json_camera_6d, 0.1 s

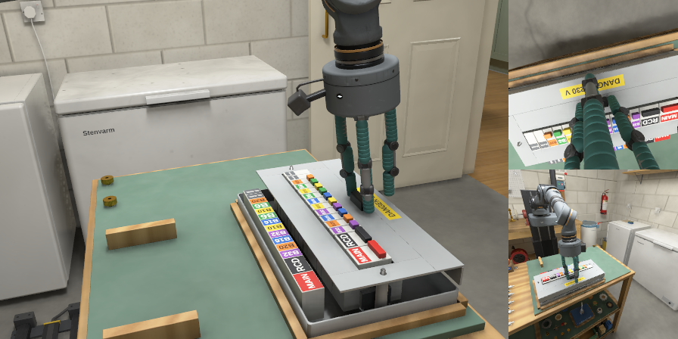R 173 34 728, 17 89 43, 70 20 -68, 47. Base. Camera 428, -5 -92 -40
{"arm": {"position": [0.173, 0.034, 0.728], "rotation": [0.692, -0.414, 0.591, 0.702, 0.197, -0.685], "gripper": 0.047}, "base": [0.000, 0.000, 0.000]}

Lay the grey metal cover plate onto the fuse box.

{"arm": {"position": [0.172, 0.038, 0.729], "rotation": [0.693, -0.412, 0.592, 0.702, 0.198, -0.684], "gripper": 0.034}, "base": [0.000, 0.000, 0.000]}
